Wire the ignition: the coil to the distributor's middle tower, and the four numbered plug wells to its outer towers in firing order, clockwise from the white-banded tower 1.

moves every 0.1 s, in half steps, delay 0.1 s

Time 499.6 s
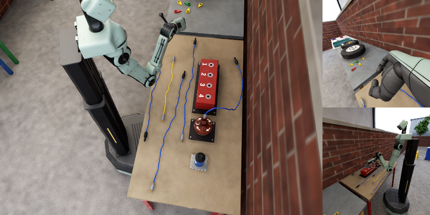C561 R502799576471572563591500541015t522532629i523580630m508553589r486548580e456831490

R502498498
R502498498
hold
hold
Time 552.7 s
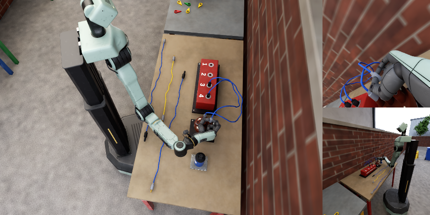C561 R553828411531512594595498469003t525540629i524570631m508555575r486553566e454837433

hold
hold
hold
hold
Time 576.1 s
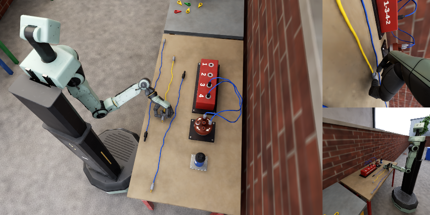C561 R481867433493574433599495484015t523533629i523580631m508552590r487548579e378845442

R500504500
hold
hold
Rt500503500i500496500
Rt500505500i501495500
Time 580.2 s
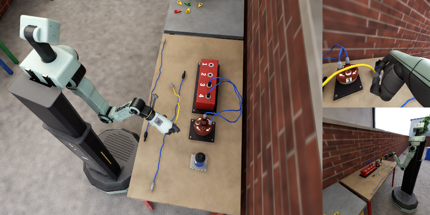C561 R501822398551585514557479420005t522539629i524571632m508554576r486553566e394843432

R549488519525512478500
R554492520525514480500
R562498521527514480500t502518491i503482489r500499501
R574502523527514478500
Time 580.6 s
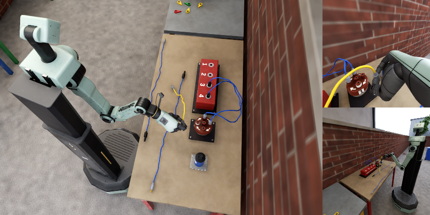C561 R511819402564574523547487413005t522539629i524571632m508554576r486553566e397842432

R584510524521512481500i502482489
R590520523514508488500t505520490i499480487
R590526519509504493500t506523488i499477484
R581528514t507526485i504474481
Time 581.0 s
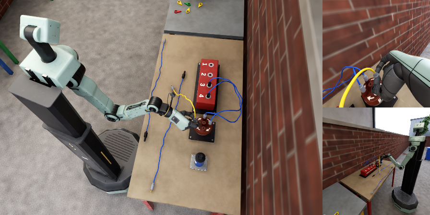C561 R533822408575560529538497408004t520540628i525571632m508554576r486552567e404840433

R562526507t507529482i507472478
R541520504t507532479i507470475
R522512501
R510506501
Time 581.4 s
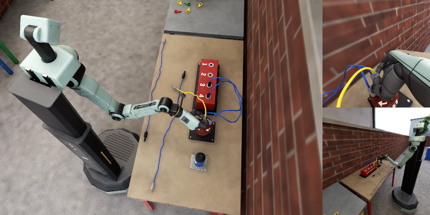C561 R545827410575559529538497407004t521540628i524571632m508554576r486552567e412837433

Rt507529483i506472479m500500499
Rt507525486i506475482m500501497r500501498
Rt506521489i504478485r500501497
Rt505517491i503482488r500501498
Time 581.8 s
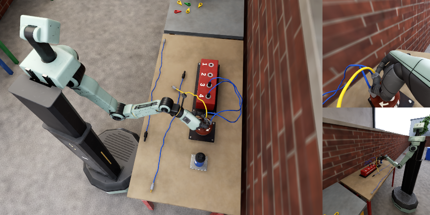C561 R546827410576559529538497407004t521540629i524571632m508555574r486552566e413837433

Rt504515493i503484490m500500501
Rr500500501
hold
hold
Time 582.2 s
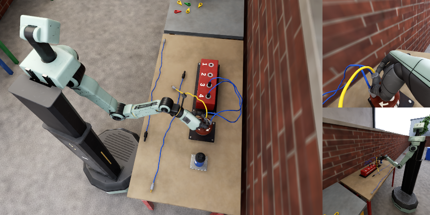C561 R546827410576559529538497407005t522539629i524570631m508555574r486552565e413837433

Rm500499501r500500501
hold
hold
hold
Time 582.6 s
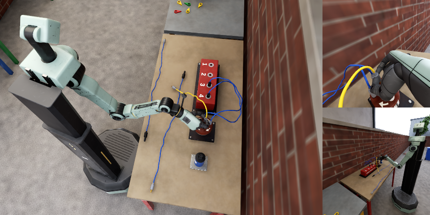C561 R546827410576559529538497407004t523539629i524570631m508554575r486552566e413837433

R498504500501502496500
R498510500505502491500
R496512501506500489500
R496512501504500489500
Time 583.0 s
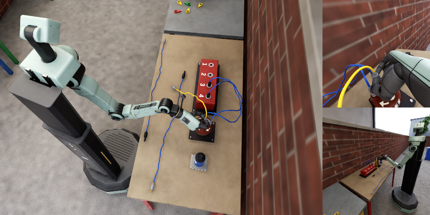C561 R546829410578555529537497407004t523539629i524570631m508554575r486552567e411837433

R498512500503500493500
R500512500
R500510500
R500508500
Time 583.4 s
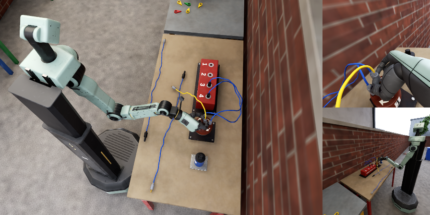C561 R546831410580551531537498407004t523539629i524570631m508554575r486552567e408839433

Rt503520490i504481488m500500501
Rt503523488i504479486
Rt503526486i505476483
Rt504529483i506474481
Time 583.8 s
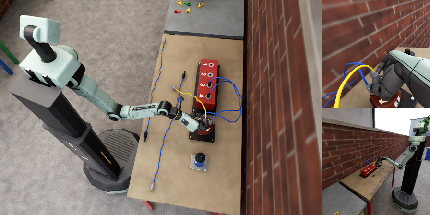C561 R545831410580551531537498407004t524539629i525570631m508554576r486552567e408839433

Rt504531481i506471478
Rt505532480i507470477
hold
Rt504532480
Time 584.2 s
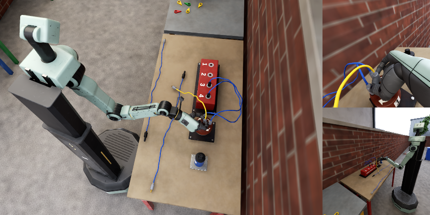C561 R545831410580551531537498407004t524539629i524570631m508554576r486552567e408839433

Ri507471478
R500500500t502527484i506473481m500501498
Rt501523487i505477484m500501497r500501498
Rt501520490i504480487
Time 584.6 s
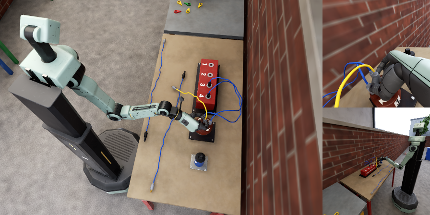C561 R546832410580551531537498407003t525540628i524570631m508554575r486552567e408839434

Rt500516493i503484491
R500502500t501519490i504481488m500500501r500500501
R498508502498500500500t501523488i504478485
R498516502497500505500t502521489i505479487
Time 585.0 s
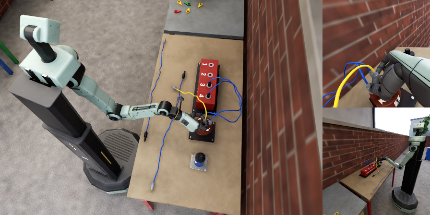C561 R545832410580551530537497407004t524539629i524570631m508555574r486552566e407839434

R499520504496500513500t501518491i504482489
R499522504494500517500t501521489i504479487
R497530505496500513500t502524487i506476484m500499501
R497532505t502527484i506473481r500499501
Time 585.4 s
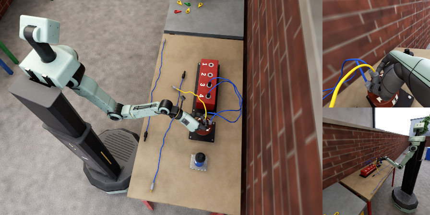C561 R545834410576558528537496407004t525540628i525571631m508555574r486553566e409838434

R498526502501500504500t502530482i506471478
Rt503532480i507469476
Ri507469477
hold
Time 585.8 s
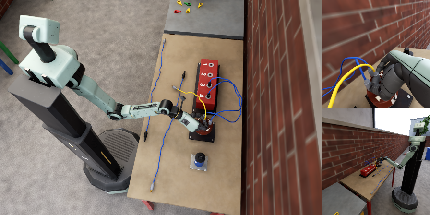C561 R545835410576559528537496407003t525540628i525571631m508554575r486552567e409838434

R498520502
R502506500
R504496497
R504494497
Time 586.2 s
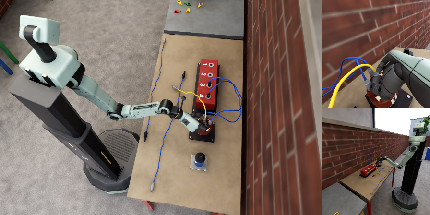C561 R545835410575560528537497407003t524540628i524571631m508554575r486552567e409838434

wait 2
R500498498t502522487i505478486
R500498500t500506498i501494498
R500500500t500499500i500501500
R500498500
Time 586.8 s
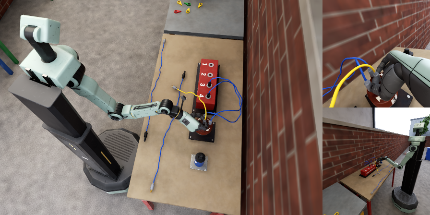C561 R545835410575560528537497407004t524540629i524571631m508554575r486552567e410838434

R500492500502500498500t500499500
R502484502503500493500i500501499
R500478502503500492500t501497499i500503499
R498478500501500492500t500494500i499508499m500499505r500498504
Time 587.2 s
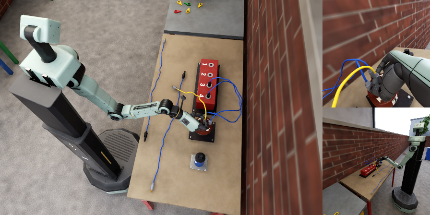C561 R545833410577558529537497407007t523537629i524573632m508554575r486552567e409838434

R500488500501500496500t499495500i499506500m500498509r500499506
Rt499499500i500503500m500498509r500499506
Rt499502500m500500508r500499507
Rm500501506r500499506
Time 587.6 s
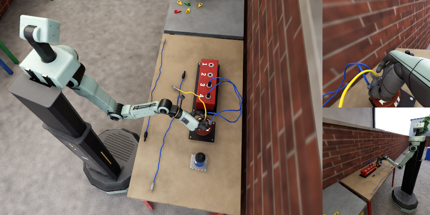C561 R545830410579554529537497407014t523532629i523579631m508552583r486550573e409838434

Ri500498500m500501505r501499505
Rt499504500i500495500
Ri500495500
Ri501495500
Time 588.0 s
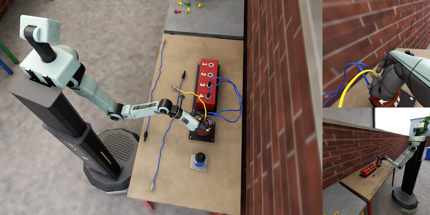C561 R545830411579554529537497407011t523535629i524577631m508553590r487549579e409838434

Rt500502500i501495500
Rt500502500i500495500
Rt500502500i500495500
Rt500502500i500495500
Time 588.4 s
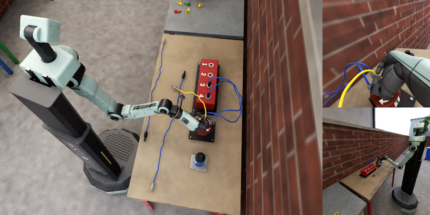C561 R545830411579555529537497407004t522539629i524571631m508553590r487549579e409838434

Rt500504500i501494500
Rt500504500i501494500
Rt500500499i500499499
Rt502514493i503487492m500500498r500500499
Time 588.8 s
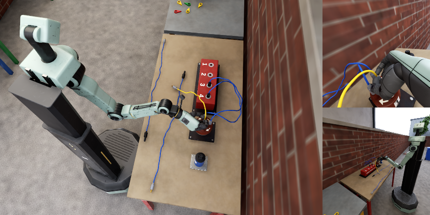C561 R545830410579554529537497407000t522541630i525566632m508553590r487549579e409838434

Rt504526484i506476482m500499496r500500496
Rt505534477i506470475
Rt505532478m500500496r500500496
Ri506472477m500500496r500500497
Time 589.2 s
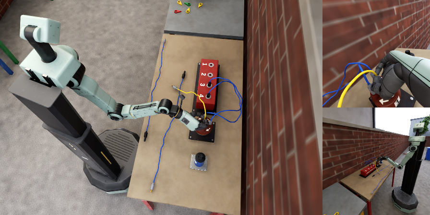C561 R545830411579554529537497407000t522543628i526564630m508552586r487549576e409838434

Rm500500496r500500497
Ri507471477m500500496r500500497
Rm500500496r499501497
hold
